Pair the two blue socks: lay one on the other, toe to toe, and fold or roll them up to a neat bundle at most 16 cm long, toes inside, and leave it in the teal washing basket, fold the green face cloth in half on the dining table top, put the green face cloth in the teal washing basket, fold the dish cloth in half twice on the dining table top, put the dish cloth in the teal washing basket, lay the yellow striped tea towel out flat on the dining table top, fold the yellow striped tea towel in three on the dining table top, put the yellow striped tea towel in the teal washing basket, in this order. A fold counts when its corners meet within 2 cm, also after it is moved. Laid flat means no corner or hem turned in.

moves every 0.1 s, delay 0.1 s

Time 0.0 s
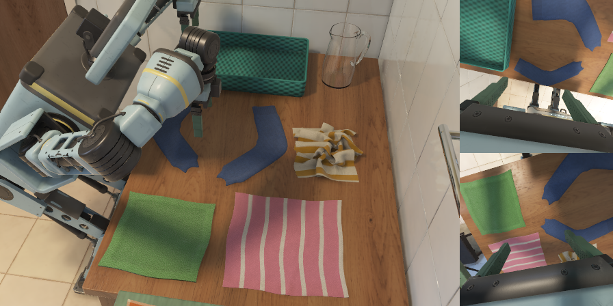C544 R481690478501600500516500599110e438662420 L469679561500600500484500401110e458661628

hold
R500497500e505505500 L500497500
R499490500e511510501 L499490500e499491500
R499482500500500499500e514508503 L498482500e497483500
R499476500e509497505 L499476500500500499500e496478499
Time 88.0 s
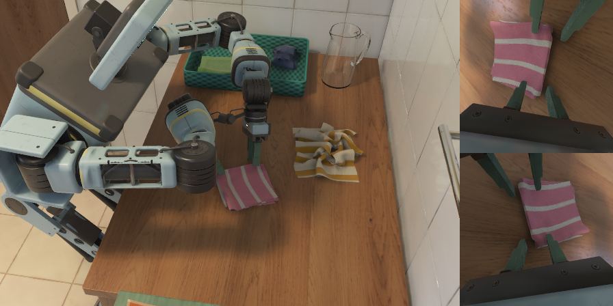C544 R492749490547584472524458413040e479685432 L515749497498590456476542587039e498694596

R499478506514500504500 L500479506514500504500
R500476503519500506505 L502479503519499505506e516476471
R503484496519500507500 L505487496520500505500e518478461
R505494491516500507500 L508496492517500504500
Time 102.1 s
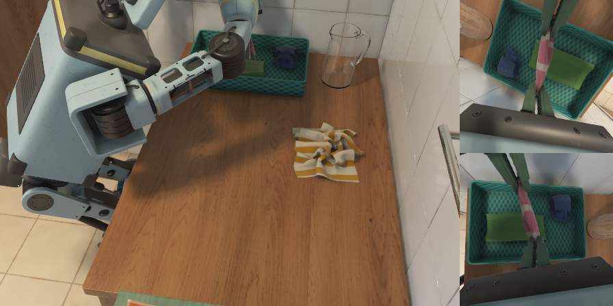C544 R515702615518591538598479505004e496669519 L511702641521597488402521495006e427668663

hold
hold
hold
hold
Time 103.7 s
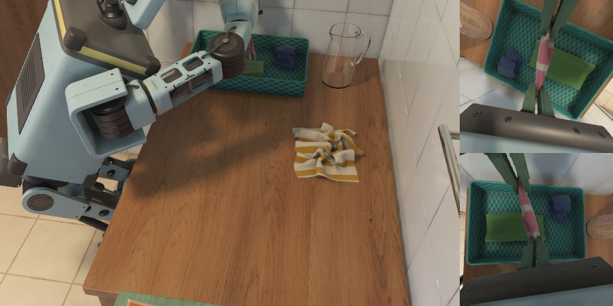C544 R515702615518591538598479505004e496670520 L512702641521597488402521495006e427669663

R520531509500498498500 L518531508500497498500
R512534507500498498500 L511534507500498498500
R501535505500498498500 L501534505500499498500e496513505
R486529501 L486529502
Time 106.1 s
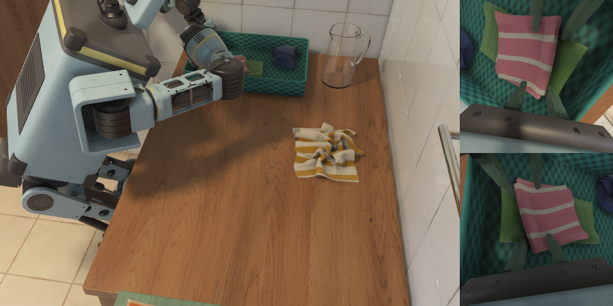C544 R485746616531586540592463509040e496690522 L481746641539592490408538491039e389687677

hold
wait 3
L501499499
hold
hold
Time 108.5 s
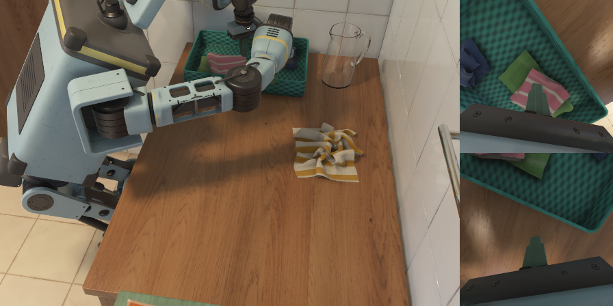C544 R534730575497600508589499546000e506682500 L510730615501600499411500455000e442677652

L499500500500500500500
hold
B500500499
B502499492
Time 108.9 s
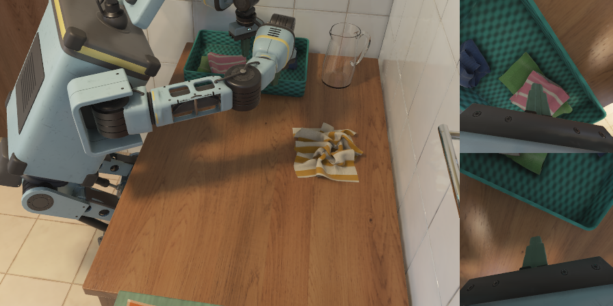C544 R536730573497600506588500547000e506681500 L511730614500600500412500453000e443677651

B505498480
R501500499 L501500500 B507497466
B510496453
B513496442
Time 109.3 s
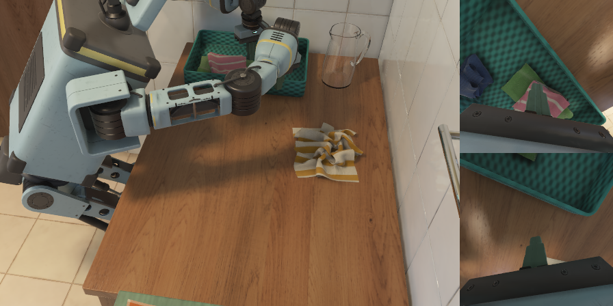C544 R539730567497600506590500543000e506681493 L516730609500600500410500457000e452677647

B514495434
B515494430
B515494428
B515494430
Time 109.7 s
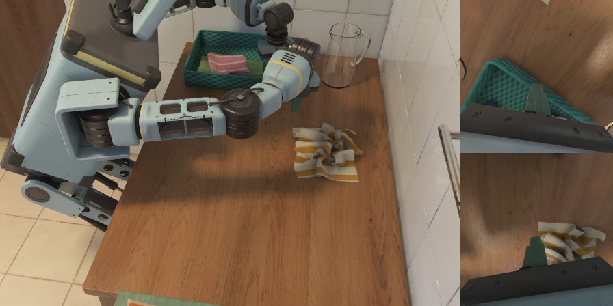C544 R550730538498600506597500526000e504681470 L535730584500600500403500474000e481677632

B514494435
B512495443
B510496452
B508497464
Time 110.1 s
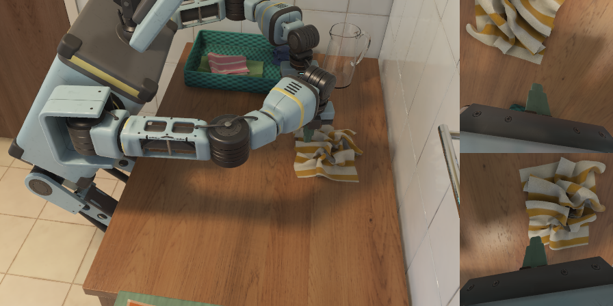C544 R555730499500600507600500503000e496681446 L552730547500600500400500497000e506677610

B505498478
hold
hold
B500500500
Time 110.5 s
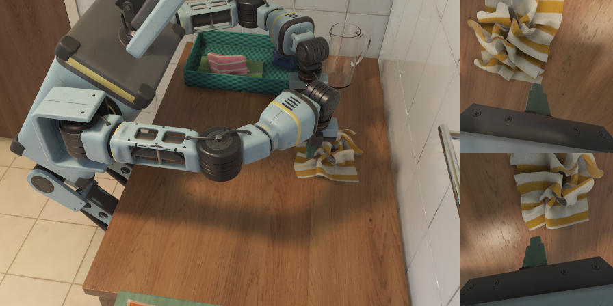C544 R555730486500600507600500496000e492681438 L555730534500600500400500504000e515677600

hold
hold
hold
hold
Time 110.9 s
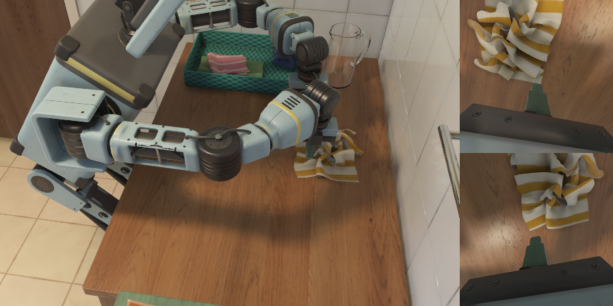C544 R555730486500600507600500496000e492681438 L555730534500600500400500504000e515677600

hold
R498509503 L499510504
R497519507 L497521509
R496530510499500500500 L496533512
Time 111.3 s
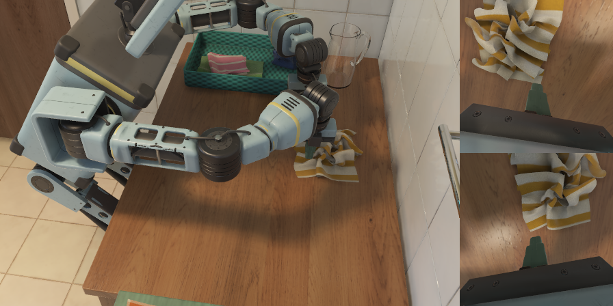C544 R554733487500600507600500495000e492682438 L555733535500600500400500505000e515678601

R495536511 L496539511
R497537507499501500500 L498539508
R499533502 L499533503e499513502
R500526500500500500500 L500525501
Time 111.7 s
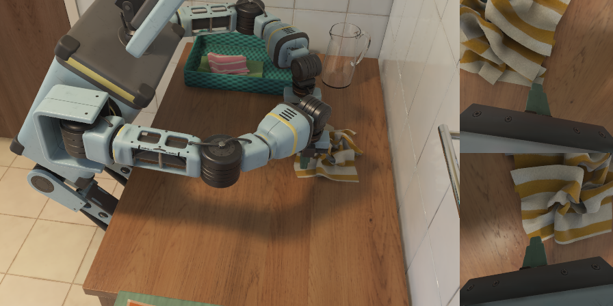C544 R553748491500600505600500495000e493689440 L553749540500600500400500505000e514686606

R499517499 L498517500
R499508492500496500500 L487509501500497500500
R499505483499492500500 L475505502500492500500
R499506475499489500500 L466505503501489501500
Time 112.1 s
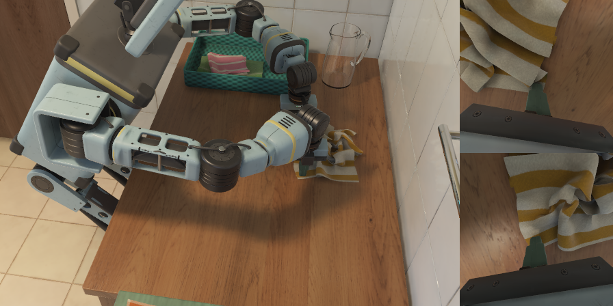C544 R553753489501600505600499499000e492693440 L550754540501600499400501501000e513689607

R498506470499488500500 L459505503501488501500e494499517
R498506468498487500500 L456505503500487501500e494499516
R498506468498486500500 L456505503500486501500
R498506469498486501500 L456505503501486501500
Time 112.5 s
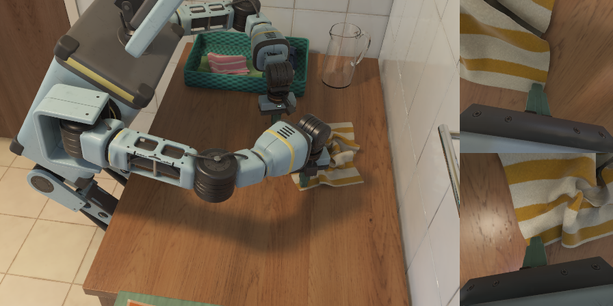C544 R552753479501600504599499515000e490693432 L535754541501600499401501485000e511688614

R497506469498486501500 L455505501501486502500
R495506470498485500500 L456505499500485502500
R494506470498485500500 L456505497500485501500e499504502
R492506472498488501500 L456505495501487501500e502504496
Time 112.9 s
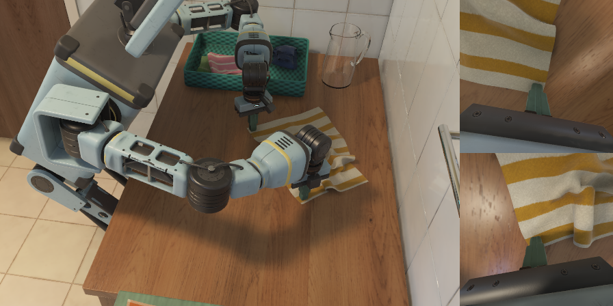C544 R551753465501600501592499539000e487692424 L514754541501600499408501461000e509689618

R490506473499491501500 L457505491501491501500e505506489
R486506476500493501500 L458505487500493501500e507507482
R483506478500495501500 L459505483500494502500e509507476
R481506480499495501500 L461506479500495502500
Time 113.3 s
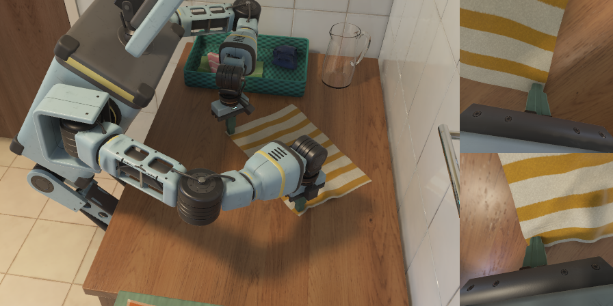C544 R546753455501600501586499551000e482692415 L496754536501600499414501449000e511691613

R480506482499495501500 L463506477501495501500
R481505485500495501500 L468506479501495501500
R484505488500496501500 L474506483500496501500
R490505492 L484506491
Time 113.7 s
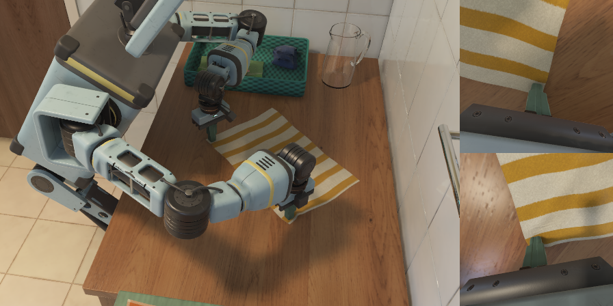C544 R539753450501600500582499557000e476691406 L483754528501600500418501443000e515694598

L493506497
hold
hold
R498492499 L499492500
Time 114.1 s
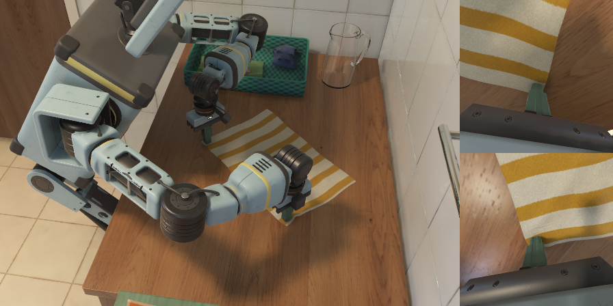C544 R537753448501600500581499558000e474691404 L479754526501600500419500442000e515695594

R498479499500501501510 L501479500500501501510
R498467501500507500500 L515469499500507500500
R495467502499515501528 L529467500500515500524
R493475503499523501500 L543474500500523500500
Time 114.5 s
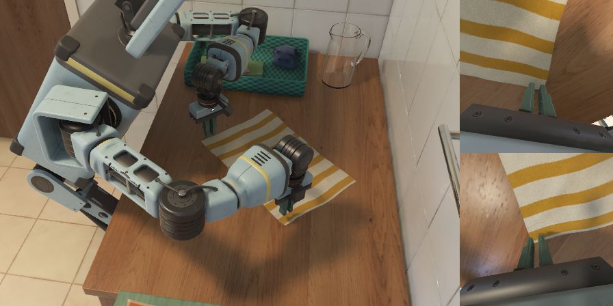C544 R536743448501600500586499551017e474688403 L483744526500600500414500449017e516690595

R492485503500529500528e497490496 L553484500500528500528e496486516
R491490504500532500500e497492496 L558488499500532500500e497490513
R490490505500533500515e497494496 L561489499500534500514e498493506
R489490510500533500500 L562489495500534500500e501495495
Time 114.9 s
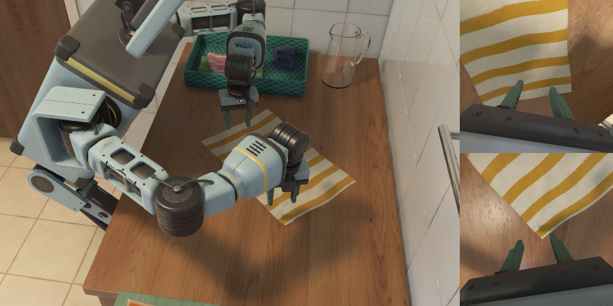C544 R532736450500600500600500510059e473683401 L507737525500600500401500490058e515683602

R489489515500533500500 L563488489500533499500e503495486
R488489521500532501500 L562489482500533499500e505494474
R488490526500532501500 L561489477500532499500e506495463
R489492527500530500500 L557491475500530499500e504494460
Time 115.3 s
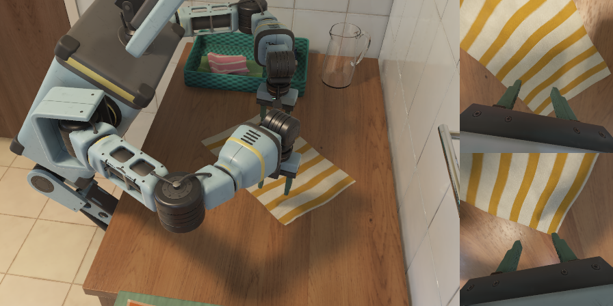C544 R527731458500600500592500461060e473680402 L535732520499600500408499539059e516681597

R490492526500527500500 L552492476500528499500
R490494524500525500500 L547494477500526499500
R491504521500522500500 L541504480500522499500
R493513518500518500500 L536515482500519499500
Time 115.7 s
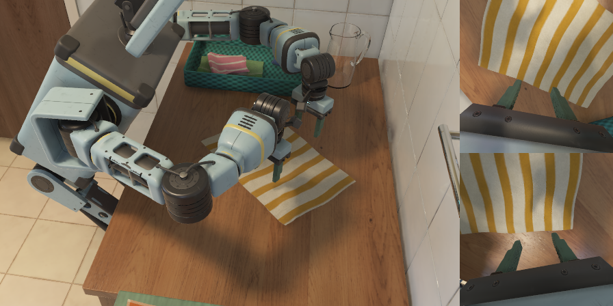C544 R523729468500600500572500431060e477678406 L555729511499600500428499569059e517679577

R495521511500511501500 L523524488500512499500
R498525504500505500500 L509528495
R500518501 L501521499
R500507500
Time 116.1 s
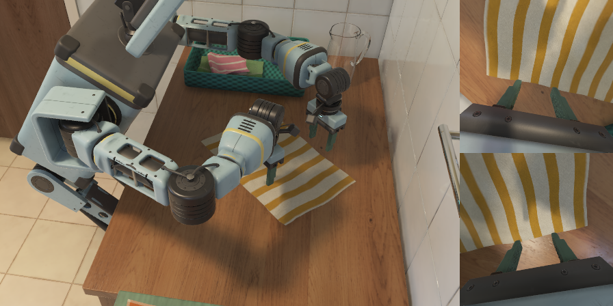C544 R521738473500600500558500418060e479682409 L565739506499600500441499581059e515684564

hold
hold
R500510501 L500511500500501500500
R499521502 L499521500
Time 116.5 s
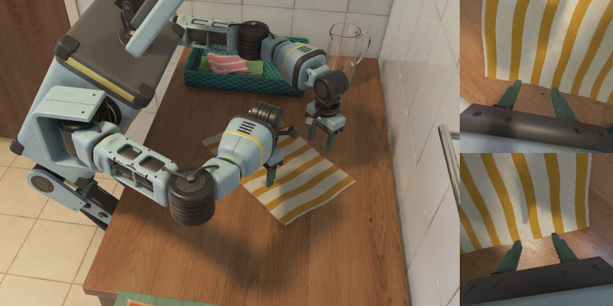C544 R521739473501600500558500418060e478683408 L565740506500600500442500581059e515685565

R499528502 L499529500
R499529501 L499530500e499512501
R500526500 L499526500
R500519500 L500518500
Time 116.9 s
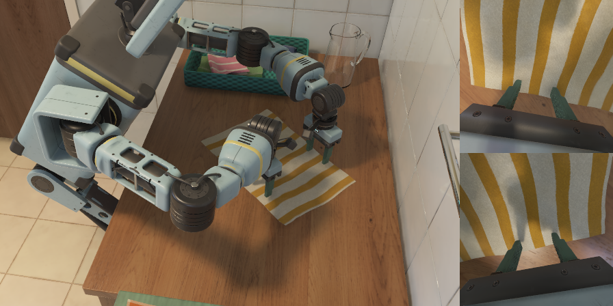C544 R520751473500600500558500418060e479689409 L565752506500600500442500582059e515690565

R500509500 L500510500
R499506500
R499506500500500501490 L500505500500500500490
R499506500500500501490 L500505501500500500490
